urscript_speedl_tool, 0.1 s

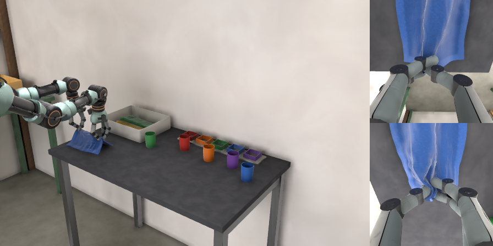R -421 773 1690, -5 100 5, 64 -1 77, 1, tips 0 -9 144, 12 7 147, -12 12 143. L -558 770 1801, 6 100 -4, -63 0 -77, 0, tips 0 -6 141, 12 3 143, -12 -16 144. Base. Camera 844, 0 38 92, 100 1 0

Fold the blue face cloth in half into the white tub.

speedl(in_tool([0.010, 0.022, -0.107, -0.13, 0.06, -0.05]), a=5) # right
rq_move(255) # right
set_thumb([0.000, 0.000, 0.000]) # right
set_index([0.000, 0.000, 0.000]) # right
set_middle([0.000, 0.000, 0.000]) # right
speedl(in_tool([0.007, -0.017, -0.093, 0.12, 0.04, -0.04]), a=5) # left
rq_move(255) # left
set_thumb([0.000, 0.000, 0.000]) # left
set_index([0.000, 0.000, 0.000]) # left
set_middle([0.000, 0.000, 0.000]) # left
set_base([0.000, 0.000, 0.00])
